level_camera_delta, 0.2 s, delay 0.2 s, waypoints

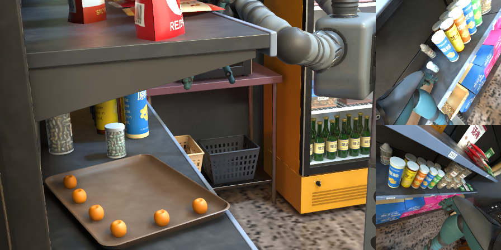R 132 239 1743, 0 100 0, -86 0 51, 96, tips 15 -12 123, 21 106 124, 4 106 125, -13 107 122, -28 104 102. L 45 347 1464, 8 99 -6, 99 -9 -12, 96, tips 15 12 123, 21 -106 124, 4 -106 125, -13 -107 122, -28 -104 102. Camera 538, -1 30 95, 100 4 0

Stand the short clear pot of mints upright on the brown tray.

R500500499500500500500 L459542544521483503500
